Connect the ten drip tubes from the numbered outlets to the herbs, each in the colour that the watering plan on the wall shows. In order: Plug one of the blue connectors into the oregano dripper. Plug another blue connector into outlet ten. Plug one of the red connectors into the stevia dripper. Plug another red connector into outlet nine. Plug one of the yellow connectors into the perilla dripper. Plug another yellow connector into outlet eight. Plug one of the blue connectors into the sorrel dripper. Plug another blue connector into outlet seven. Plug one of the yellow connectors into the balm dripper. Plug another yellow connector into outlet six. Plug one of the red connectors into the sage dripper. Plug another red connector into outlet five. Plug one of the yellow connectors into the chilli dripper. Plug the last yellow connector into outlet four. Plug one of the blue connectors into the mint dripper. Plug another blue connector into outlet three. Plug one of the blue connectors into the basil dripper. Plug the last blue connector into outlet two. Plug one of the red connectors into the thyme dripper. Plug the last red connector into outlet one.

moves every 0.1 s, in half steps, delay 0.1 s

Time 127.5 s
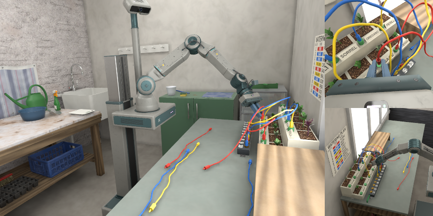C513 R624581510534570437412500453013e548484588

R506554488
R502534490498498498500
hold
hold
hold
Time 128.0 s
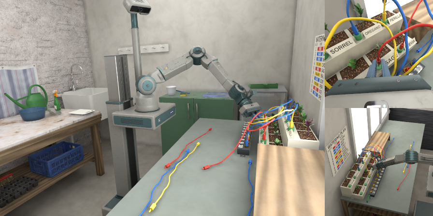C513 R625591508539564434414500449013e556501600

hold
hold
hold
R500502506
R500506512
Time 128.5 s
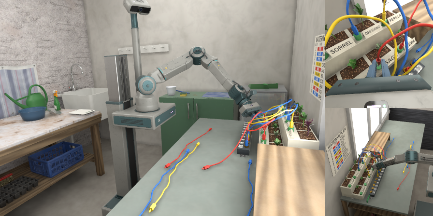C513 R625591508539564434414500449013e556500600

R500510510
R498512502
R500518500
R500522500
R500530502502500502500
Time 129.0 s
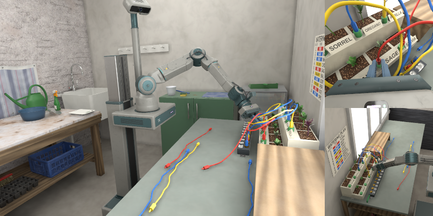C513 R625593509540564434414500449013e557503602

R500540502506500504500
R500542502
R500530500
R500512500504500504500
R498502500500500502500
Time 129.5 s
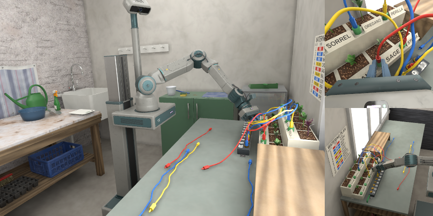C513 R626596510540564434414501449013e558506603

R498498500
R498494500500500500500
hold
hold
hold
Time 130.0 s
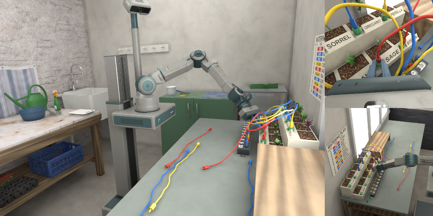C513 R625595510540564434414500449013e557505603

hold
R500502500
R500504500500500500511
hold
hold
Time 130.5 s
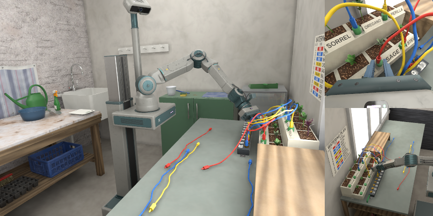C513 R625596510540564434414500449024e557506603

hold
R498496502
R490470512
R482440526502498502500
R474418540506492508500
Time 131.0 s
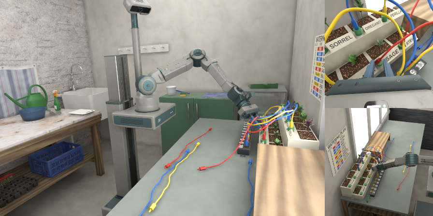C513 R624592511540564434414500449024e556504604

R470416550512488514500
R467426558516482520500
R465438564518478524500
R461454570518478528500e417404401
R455468570514478532500e429432419
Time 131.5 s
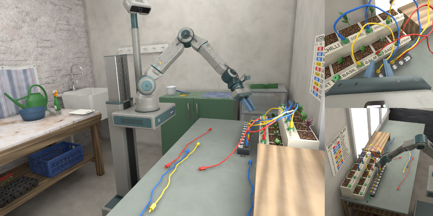C513 R616573525537577448423494437024e538473591

R443484557512478534500
R432500533510478534500
R432512491508478534500
R440522455506478534500
R447526434506476534500
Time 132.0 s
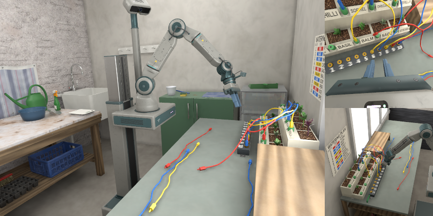C513 R600572533521589461440480422024e525461575

R451528430506474532500
R455526432504474530500
R455526432504474530500
R455524432506474530500
R455524430508472528500
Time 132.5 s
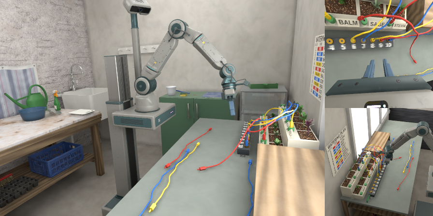C513 R588579515503595468467471410024e525464559

R455524432508472528500
R457524432510472528500
R457524434510474526500
R455524432512474526500
R455524432512474528500
